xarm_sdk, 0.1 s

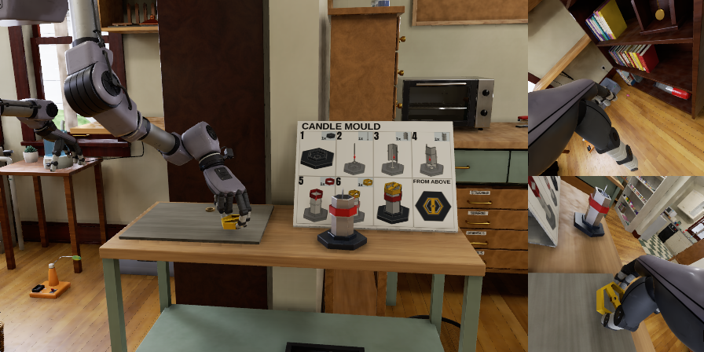R 178 -519 47, 0 0 -100, -33 -94 1, 51, tips 14 13 124, 23 79 125, 5 79 125, -12 41 57, -27 39 53. L 299 223 95, 0 0 -100, -100 0 0, 96, tips 15 12 123, 26 -105 124, 5 -106 125, -16 -106 122, -40 -102 103. Base. Camera -806 -1152 443, 85 47 -24, 48 -88 -2
right.set_servo_cartesian([178.3, -519.1, 47.1, 179.7, 0.1, -19.5])
right.set_gripper_position(456)
right.move_thumb(14.4, 12.5, 124.4)
right.move_index(23.4, 78.7, 125.3)
right.move_middle(5.0, 79.3, 125.1)
right.move_ring(-11.6, 41.3, 57.2)
right.move_little(-27.4, 38.8, 52.8)
left.set_servo_cartesian([299.3, 223.2, 94.7, 180.0, -0.1, -90.0])
left.set_gripper_position(850)
left.move_thumb(15.0, 12.0, 123.1)
left.move_index(25.9, -105.4, 124.4)
left.move_middle(5.0, -106.2, 125.3)
left.move_ring(-16.1, -106.3, 121.7)
left.move_little(-39.7, -102.0, 103.2)
base.move(0.0, 0.0, 0.0)

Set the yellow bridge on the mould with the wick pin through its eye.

right.set_servo_cartesian([181.0, -526.8, 54.1, 179.7, 0.1, -19.6])
right.set_gripper_position(323)
right.move_thumb(15.3, 24.4, 123.4)
right.move_index(22.5, 71.4, 124.5)
right.move_middle(5.0, 74.3, 123.9)
right.move_ring(-11.5, 41.9, 56.0)
right.move_little(-27.3, 39.4, 51.4)
base.move(-0.2, 0.0, 0.0)
